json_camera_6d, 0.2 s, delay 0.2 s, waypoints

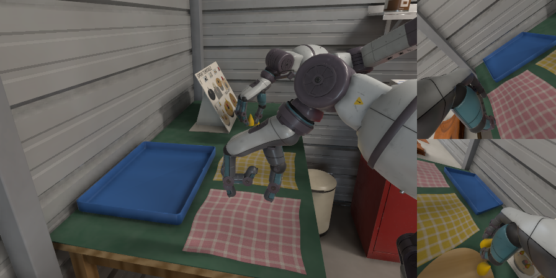R 172 -76 1125, 3 92 40, -97 12 -21, 19, tips 21 39 153, 30 80 155, 5 77 154. L 84 104 568, 3 92 38, 97 7 -23, 35, tips 22 -20 153, 21 -96 155, 9 -55 93. Base. Camera 1290, -3 -92 -38
{"right": {"position": [0.172, -0.076, 1.125], "rotation": [0.242, 0.381, -0.892, -0.970, 0.119, -0.212], "gripper": 0.019, "thumb": [0.021, 0.039, 0.153], "index": [0.030, 0.080, 0.155], "middle": [0.005, 0.077, 0.154]}, "left": {"position": [0.084, 0.104, 0.568], "rotation": [0.240, -0.377, 0.895, 0.970, 0.067, -0.232], "gripper": 0.035, "thumb": [0.022, -0.020, 0.153], "index": [0.021, -0.096, 0.155], "middle": [0.009, -0.055, 0.093]}, "base": [0.000, 0.000, 0.000]}

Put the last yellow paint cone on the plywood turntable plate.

{"right": {"position": [0.263, -0.064, 1.113], "rotation": [0.358, 0.350, -0.866, -0.933, 0.174, -0.315], "gripper": 0.005, "thumb": [0.023, 0.050, 0.150], "index": [0.030, 0.071, 0.153], "middle": [0.006, 0.075, 0.153]}, "left": {"position": [0.084, 0.105, 0.568], "rotation": [0.241, -0.370, 0.897, 0.970, 0.064, -0.234], "gripper": 0.035, "thumb": [0.022, -0.020, 0.153], "index": [0.021, -0.096, 0.154], "middle": [0.009, -0.055, 0.093]}, "base": [0.000, 0.000, -0.001]}
